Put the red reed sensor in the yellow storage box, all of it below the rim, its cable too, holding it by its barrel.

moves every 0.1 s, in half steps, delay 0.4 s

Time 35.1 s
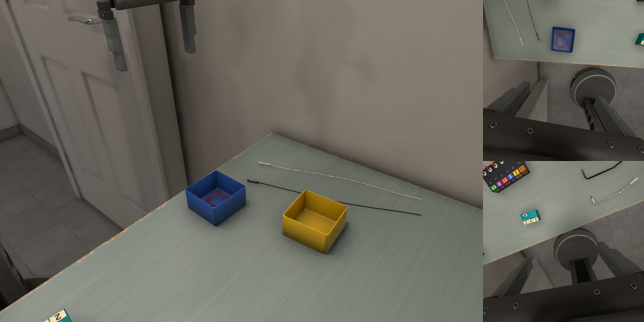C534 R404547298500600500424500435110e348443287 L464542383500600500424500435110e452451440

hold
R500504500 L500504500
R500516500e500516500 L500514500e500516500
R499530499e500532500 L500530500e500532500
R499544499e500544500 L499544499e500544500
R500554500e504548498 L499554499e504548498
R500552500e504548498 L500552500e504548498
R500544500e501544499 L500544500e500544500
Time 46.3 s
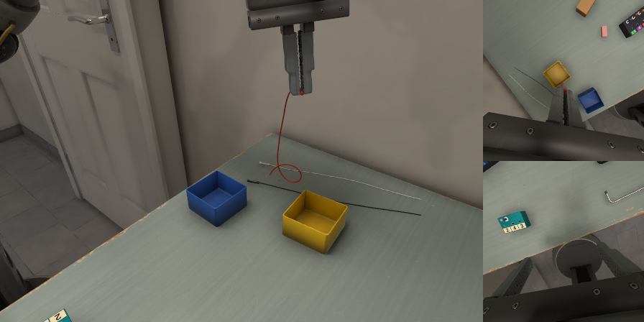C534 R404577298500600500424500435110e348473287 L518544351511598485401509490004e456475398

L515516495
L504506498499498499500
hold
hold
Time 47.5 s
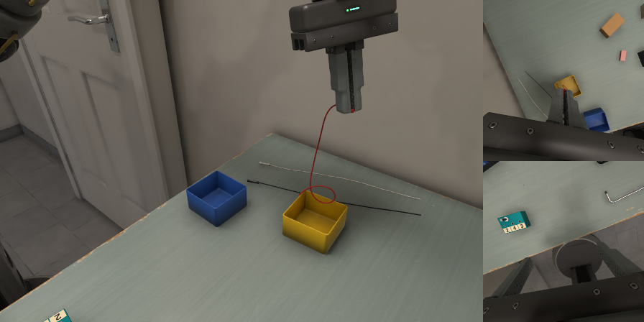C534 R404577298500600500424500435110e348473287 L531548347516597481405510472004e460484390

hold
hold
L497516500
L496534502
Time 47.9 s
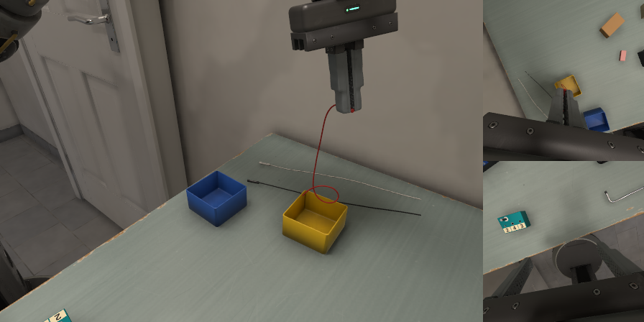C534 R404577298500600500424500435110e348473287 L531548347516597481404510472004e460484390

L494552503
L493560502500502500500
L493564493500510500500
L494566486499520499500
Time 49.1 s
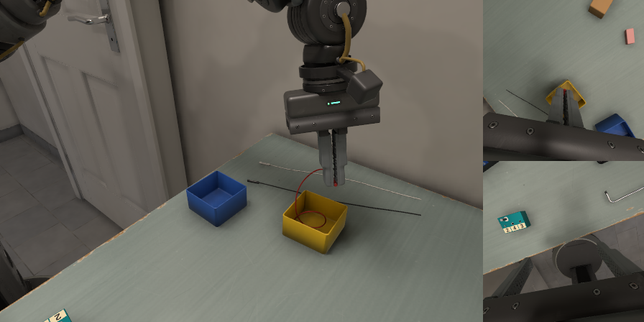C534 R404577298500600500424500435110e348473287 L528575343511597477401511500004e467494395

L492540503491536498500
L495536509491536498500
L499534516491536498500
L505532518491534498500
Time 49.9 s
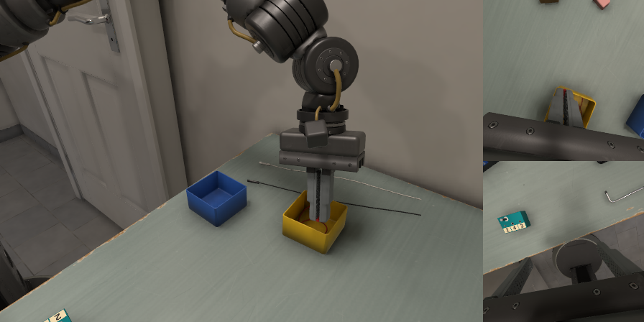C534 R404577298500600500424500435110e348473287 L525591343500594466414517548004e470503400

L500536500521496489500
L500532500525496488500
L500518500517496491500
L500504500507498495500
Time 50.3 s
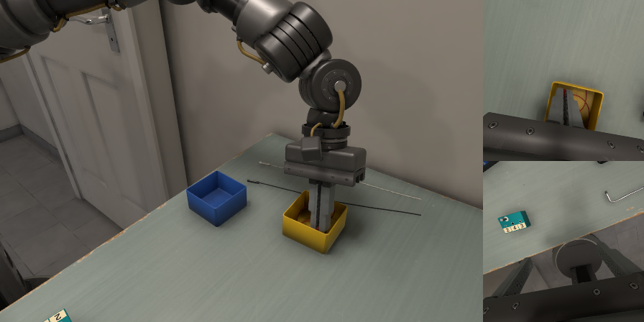C534 R404577299500600500424500435110e348473287 L526599346498594467420518558004e472508400

hold
hold
hold
L499500499500500500510
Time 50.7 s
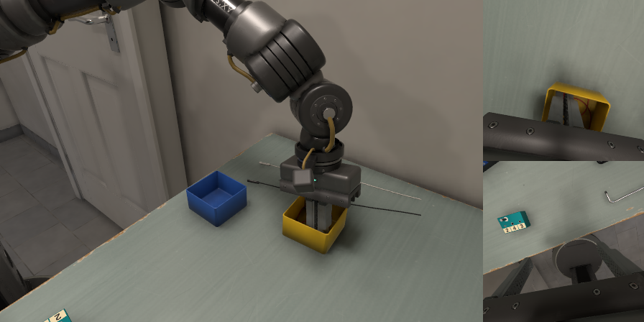C534 R404578298500600500424500435110e348473287 L526605346505598480420516558004e471508392

L499500499500500500506
hold
hold
L500492500501500501500
L499478501503500503500
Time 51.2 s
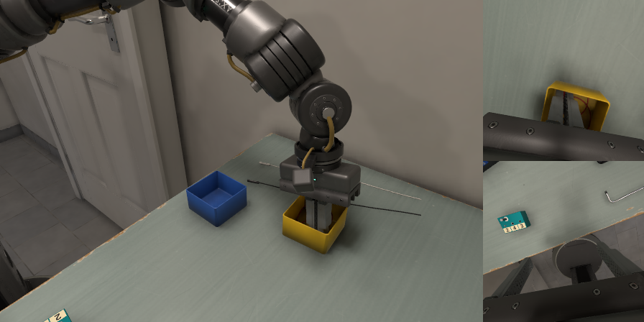C534 R404577298500600500424500435110e348473287 L526604346505598480420516558004e471508392

L497460503503500506500
L496448507503500506500
L497438506503500506500
L502430504501500501500
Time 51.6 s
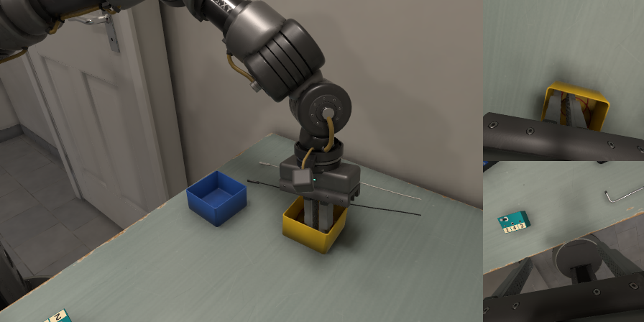C534 R404577298500600500424500435110e348473287 L526604346505598480420516558010e471508392

L506426500501500496540
L510420498500500492540
L511426497500500492540
L510444498498500493540
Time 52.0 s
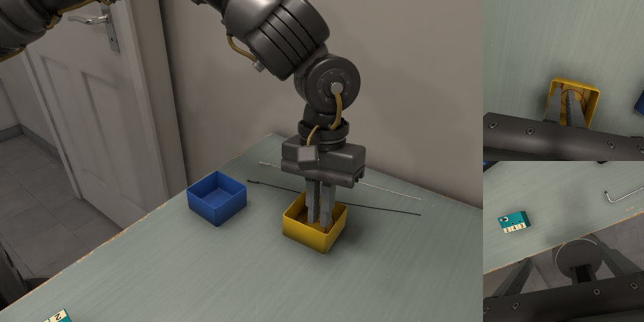C534 R404577298500600500424500435110e348473287 L526594347502598482420512558010e469502391

L506468500500500497534
L503488500
L501496499
hold
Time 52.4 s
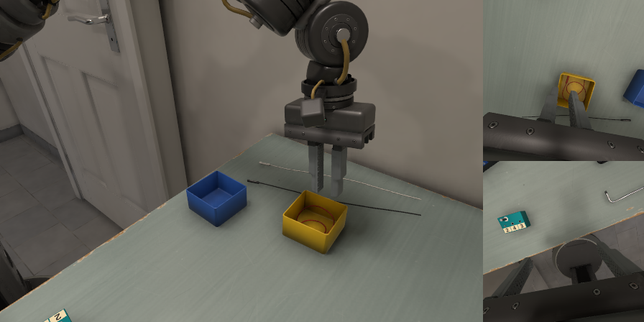C534 R404577298500600500424500435110e348473287 L527579347506598482420516558026e466494392

hold
hold
hold
hold
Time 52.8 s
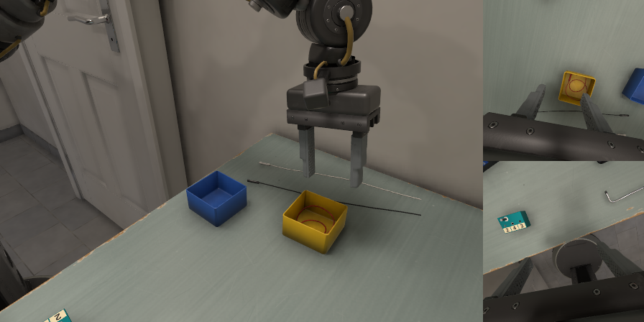C534 R404577298500600500424500435110e348473287 L528575347507598482420517558060e465492392

hold
hold
hold
hold
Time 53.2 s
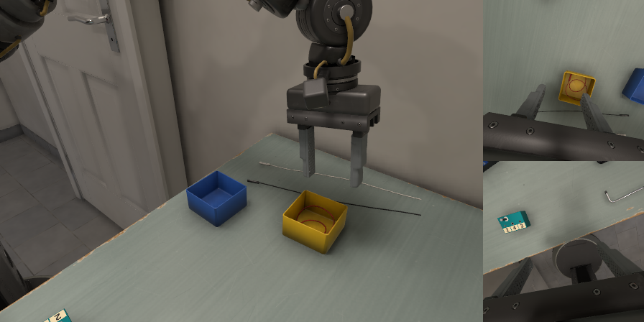C534 R404577298500600500424500435110e348473287 L528575347507598482420517558060e465492392

hold
hold
hold
hold
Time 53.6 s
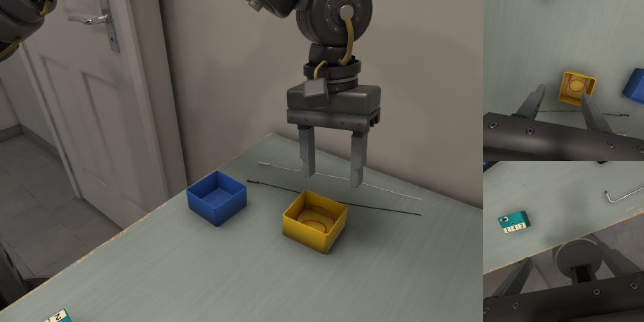C534 R404577298500600500424500435110e348473287 L528575347507598482420517558060e465492392

hold
hold
hold
hold
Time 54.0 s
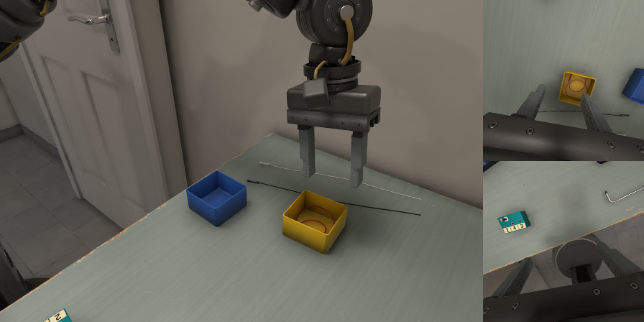C534 R404577298500600500424500435110e348473287 L528575347507598482420517558060e465492392

done
